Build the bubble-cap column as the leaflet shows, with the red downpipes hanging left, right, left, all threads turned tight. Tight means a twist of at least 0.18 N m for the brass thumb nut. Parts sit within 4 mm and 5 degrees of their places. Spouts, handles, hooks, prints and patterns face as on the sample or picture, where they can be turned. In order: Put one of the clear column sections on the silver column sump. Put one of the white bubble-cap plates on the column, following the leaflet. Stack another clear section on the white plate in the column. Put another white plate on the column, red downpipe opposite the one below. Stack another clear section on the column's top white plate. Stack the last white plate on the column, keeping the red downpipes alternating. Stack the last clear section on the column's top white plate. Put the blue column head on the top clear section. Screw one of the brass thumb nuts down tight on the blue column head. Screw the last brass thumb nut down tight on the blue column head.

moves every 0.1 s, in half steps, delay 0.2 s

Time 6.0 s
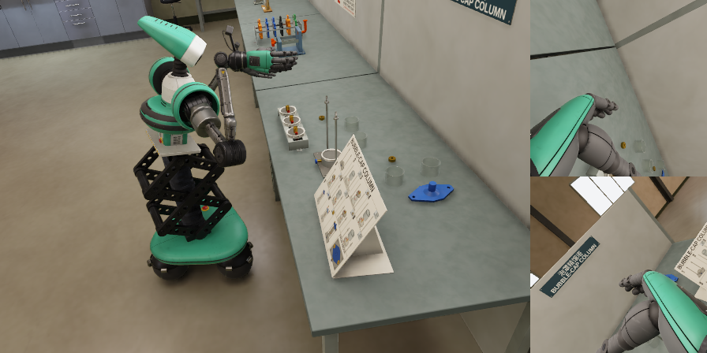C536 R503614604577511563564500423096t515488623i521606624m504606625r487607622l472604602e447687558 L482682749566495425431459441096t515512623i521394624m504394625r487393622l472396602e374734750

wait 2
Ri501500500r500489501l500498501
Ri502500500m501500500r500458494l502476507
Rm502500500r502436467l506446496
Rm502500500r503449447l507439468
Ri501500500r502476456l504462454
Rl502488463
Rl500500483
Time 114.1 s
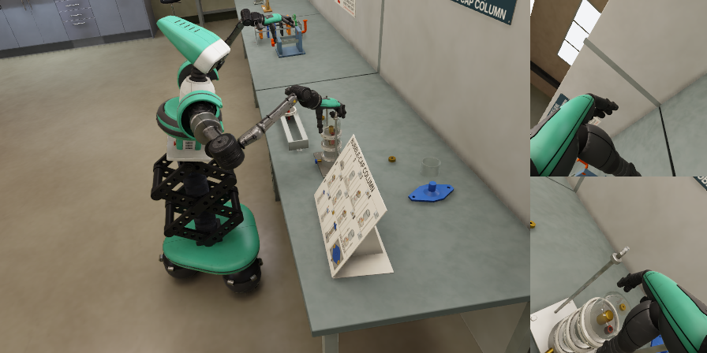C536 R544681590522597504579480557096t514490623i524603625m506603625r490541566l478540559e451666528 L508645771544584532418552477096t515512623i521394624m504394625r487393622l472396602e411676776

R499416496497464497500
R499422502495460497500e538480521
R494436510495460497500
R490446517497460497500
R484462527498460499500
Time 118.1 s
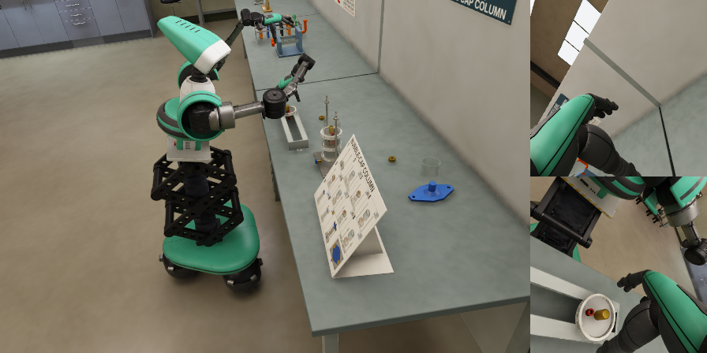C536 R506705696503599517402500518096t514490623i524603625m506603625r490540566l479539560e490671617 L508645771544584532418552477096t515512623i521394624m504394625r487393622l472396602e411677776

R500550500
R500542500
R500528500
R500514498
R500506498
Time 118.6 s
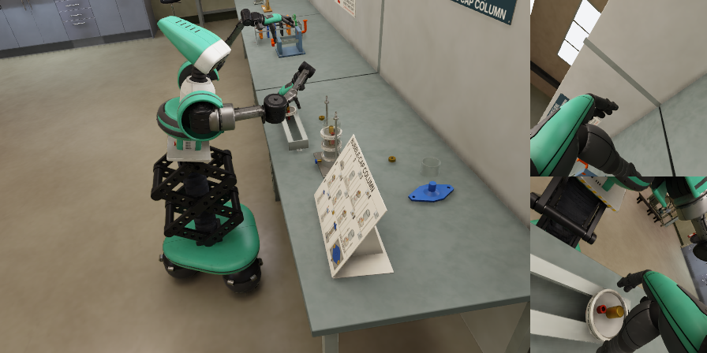C536 R506717696503599517402499518096t514490623i524603625m506603625r490540566l479539560e490677616 L508645771544584532418552477096t515512623i521394624m504394625r487393622l472396602e411677776

hold
hold
hold
Rt501509501i500493500m500495500
Rt501514501i500487500m500489500
R500498500t500514501i500487500m500488500
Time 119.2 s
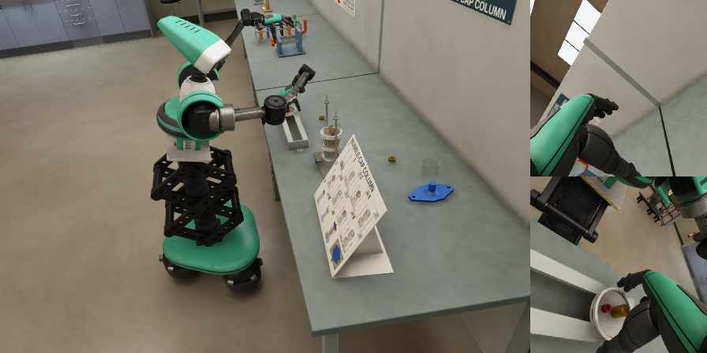C536 R506718696503599517402500518095t515492624i524601625m506602625r490540566l479539560e490677616 L508645771544584532418552477096t515512623i521394624m504394625r487393622l472396602e411677776

Rt500505500i500495500m500489500
Rt500501500m501500500
Rt500511501i499494501m500498500r500500499l500500499
Rt500521501i499491501m500495500r500500497l500500497
Rt501526499i499488500m500490499l501500497
R500488500t501524499i499487500r500500497
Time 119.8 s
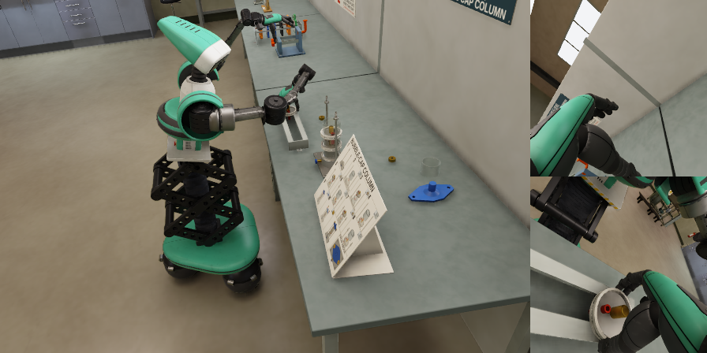C536 R506718696503599517402500518077t515500624i524592625m506593625r490540565l479539559e490677616 L508645771544584532418552477096t515512623i521394624m504394625r487393622l472396602e411677776

R500470500i499486500m500489499r500500497l501501497e501480498
R500452498
R500444498r500500497l500500498
R502440493500506500500r500500497l500500498
R506438484500516500500
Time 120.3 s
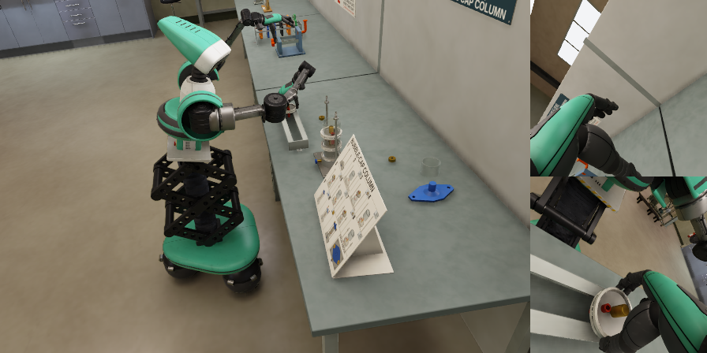C536 R506712696503599517402500518076t515502624i524592625m506593625r490540561l479540555e491673616 L508645771544584532418552477096t515512623i521394624m504394625r487393622l472396602e411677776

R514432474500528498500t502523499r500501497l500501498
R518426465500536498500e512470443
R520422458500540500500e511466435
R520424456500542500500r499501499l500501499
R518428456500542500500
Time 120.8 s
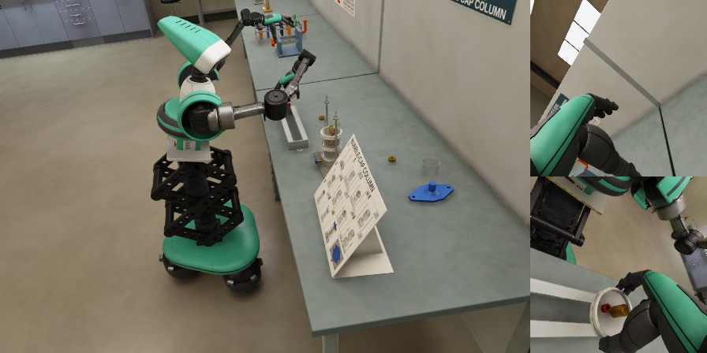C536 R509695690507598516407501537076t515502624i524592625m506593625r490541557l479540552e493666605 L508645771544584532418552477096t515512623i521394624m504394625r487393622l472396602e411677776

R517432454500542500500
R517438452500542500500r500502499l500501499
R516442450500542500500
R516446449498540500500e491472440
R516450449498540500500
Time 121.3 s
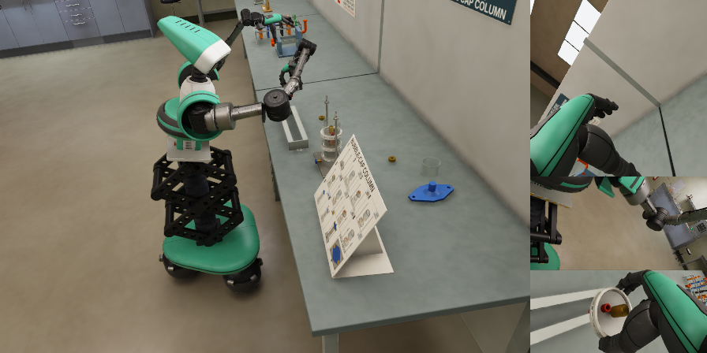C536 R514678679512598512427501568076t516502624i524592625m506593625r490543556l478542551e493660590 L508645771544584532418552477096t515512623i521394624m504394625r487393622l472396602e411677776

R515452447498542499500
R513458445500542498500
R512462443500542500500
R512464443500542500500
R514468443498542500500
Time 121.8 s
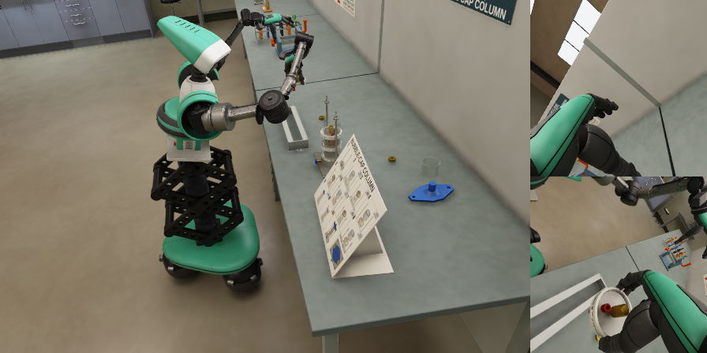C536 R518666665516598506456501590076t516502624i524592625m506593625r490543556l478542551e490655575 L508645771544584532418552477096t515512623i521394624m504394625r487393622l472396602e411677776

R512470441498542500500e474480445
R511474439500542500500
R511476437500542498500
R511478437498540499500
R511480439498540500500
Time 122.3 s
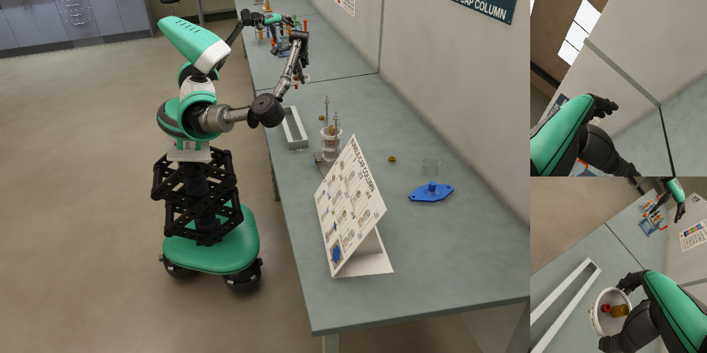C536 R521659650517599500492501600076t516502624i524592625m506593625r490543556l478542551e483651561 L508645771544584532418552477096t515512623i521394624m504394625r487393622l472396602e411677776

R511482439500542500500
R513484437500542500500
R512486435500542500500
R513488437498542500500e468490465
R513488437498542500500e471494468
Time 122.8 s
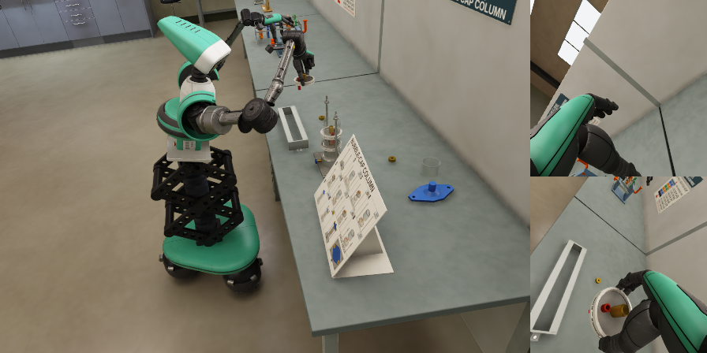C536 R524655633516599494528502596076t516502624i524592625m506593625r490543556l478542551e477651551 L508645771544584532418552477096t515512623i521394624m504394625r487393622l472396602e411677776

R513490437500542500500e472496470
R515492436500542500500
R517492438500542498500
R517494438498542499500
R520496439500542500500
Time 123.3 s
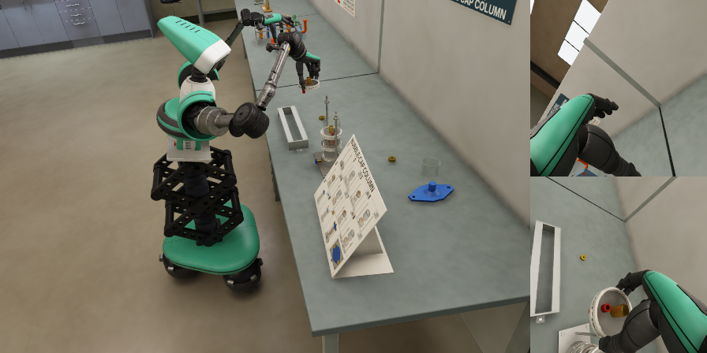C536 R528652617512599489561502579076t516502624i524592625m506593625r490543556l478542551e470650544 L508645771544584532418552477096t515512623i521394624m504394625r487393622l472396602e411677776

R520496441500542500500
R521500443500542498500
R522502447498540499500
R523506451500540498500
R524510457500542500500
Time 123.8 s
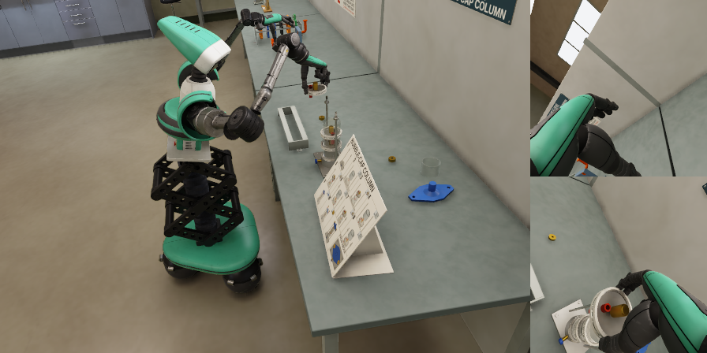C536 R533652602507599485585501552076t516502624i524592625m506593625r490543556l478542551e466651540 L508645771544584532418552477096t515512623i521394624m504394625r487393622l472396602e411677776

R526518463500542498500
R525524469500542498500e500496502
R525528475500542498500
R525532483500542498500
R525538492500542498500
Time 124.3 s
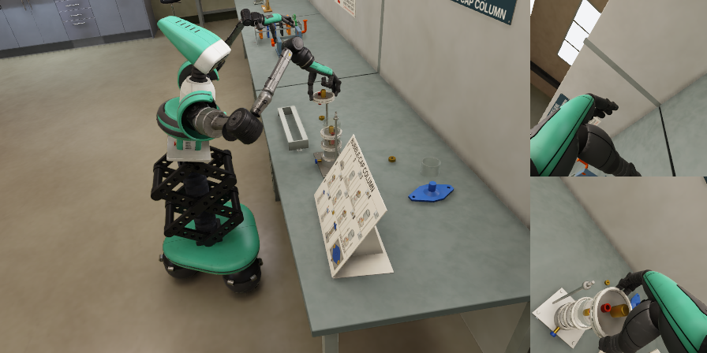C536 R539657592502599484598501518076t516502624i524592625m506593625r490543556l478542551e466651540 L508645771544584532418552477096t515512623i521394624m504394625r487393622l472396602e411677776

R523542500498538499500
R517538504498532499500
R512528505500522498500
hold
R500502500500504500500
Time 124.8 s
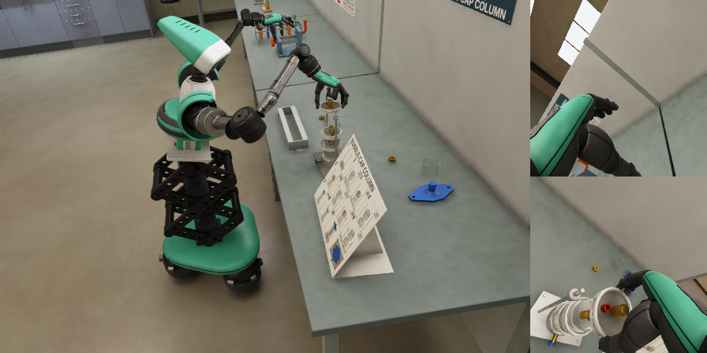C536 R544667590498598483599500486076t516502624i524592625m506593625r490543556l478542551e470652543 L508645771544584532418552477096t515512623i521394624m504394625r487393622l472396602e411677776

R498496500
hold
R498500500
R498514500
R498528499502500500500
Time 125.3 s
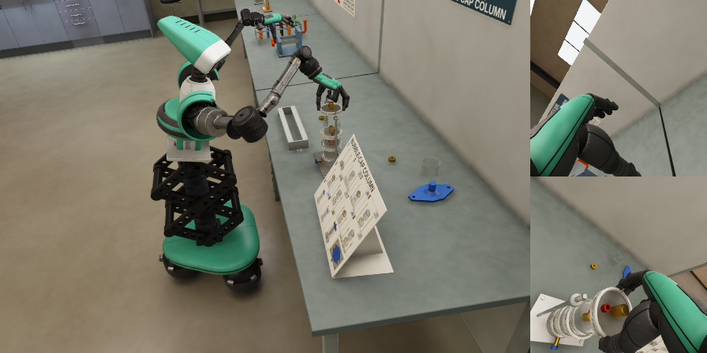C536 R544667591497599483598500482076t516502624i524592625m506593625r490543556l478542551e470652543 L508645771544584532418552477096t515512623i521394624m504394625r487393622l472396602e411677776

R498542499
R498546499502500500500
R498538500
R498528500
R500518500
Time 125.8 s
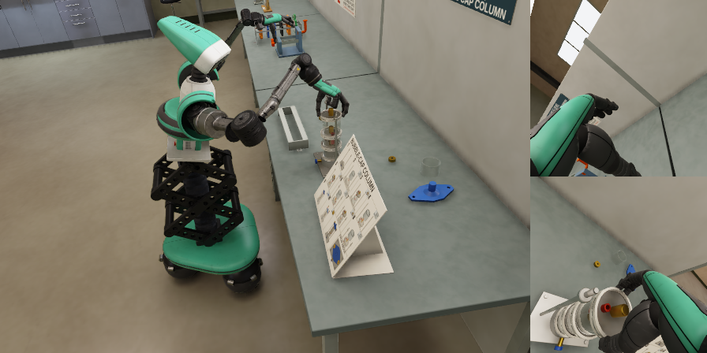C536 R544676591498599484598500482076t516502624i524592625m506593625r490543556l478542551e469656541 L508645771544584532418552477096t515512623i521394624m504394625r487393622l472396602e411677776

R500514500
hold
R498502500
hold
hold
